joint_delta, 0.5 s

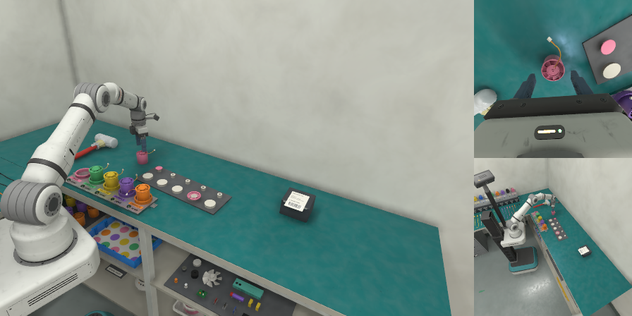R joints -34 57 60 0 63 49, 641 394 94, 0 -1 -100, -25 -97 1, 72. Torso joints 499. Base. Camera -89 -823 807, 68 55 -48, 66 -75 7

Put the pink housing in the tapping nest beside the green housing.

R499516510500472496500 B500500500
